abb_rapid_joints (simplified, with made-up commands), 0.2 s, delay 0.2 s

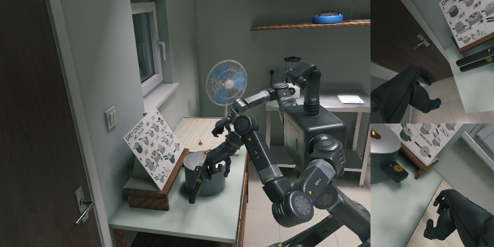R joints 77 103 -77 132 64 -55 46, 363 -415 133, 2 0 -100, 99 -12 2, 23, tips 16 21 107, 17 73 108, 6 43 75, -10 41 66, -22 39 59. L joints 78 49 -35 116 64 -113 47, 458 259 305, 0 0 -100, -100 -2 0, 44, tips 15 -17 124, 24 -76 125, 6 -77 126, -10 -41 66, -21 -39 60. Torso joints 258. Base. Camera 546 1216 911, 2 -93 -38, -100 1 -7
T_ROB_R: MoveAbsJ [77.0,102.7,-77.5,131.6,63.8,-54.8,45.7], v10, fine, tool0;
T_ROB_R: g_MoveTo 22.9;
T_ROB_R: Set_thumb [16.2,20.6,106.7];
T_ROB_R: Set_index [16.8,73.4,107.6];
T_ROB_R: Set_middle [6.3,43.5,74.5];
T_ROB_R: Set_ring [-9.6,40.6,65.7];
T_ROB_R: Set_little [-21.5,39.1,59.3];
T_ROB_L: MoveAbsJ [78.2,49.2,-34.5,116.3,64.1,-112.7,46.8], v10, fine, tool0;
T_ROB_L: g_MoveTo 44.2;
T_ROB_L: Set_thumb [14.8,-17.2,124.3];
T_ROB_L: Set_index [23.8,-76.3,125.2];
T_ROB_L: Set_middle [6.1,-76.6,125.6];
T_ROB_L: Set_ring [-9.9,-40.5,66.1];
T_ROB_L: Set_little [-21.4,-39.1,59.5];
Set_torso [257.6];
Set_base [0.0,0.0,0.0];

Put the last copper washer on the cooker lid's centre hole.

T_ROB_R: MoveAbsJ [76.0,113.7,-85.7,126.7,59.7,-46.4,49.1], v300, fine, tool0;
T_ROB_R: g_MoveTo 23.0;
T_ROB_R: Set_thumb [16.2,20.5,106.7];
T_ROB_R: Set_index [16.8,73.5,107.7];
T_ROB_R: Set_middle [6.3,43.3,73.8];
T_ROB_R: Set_ring [-9.6,41.0,65.2];
T_ROB_R: Set_little [-21.4,39.1,59.4];
T_ROB_L: MoveAbsJ [78.0,49.2,-34.6,116.4,63.9,-112.5,46.8], v10, fine, tool0;
T_ROB_L: g_MoveTo 43.9;
T_ROB_L: Set_thumb [14.9,-17.6,124.3];
T_ROB_L: Set_index [23.8,-75.9,125.1];
T_ROB_L: Set_middle [6.1,-76.0,125.6];
T_ROB_L: Set_ring [-9.9,-40.5,66.4];
T_ROB_L: Set_little [-21.5,-39.1,59.9];
Set_torso [258.9];
Set_base [0.0,0.1,0.0];
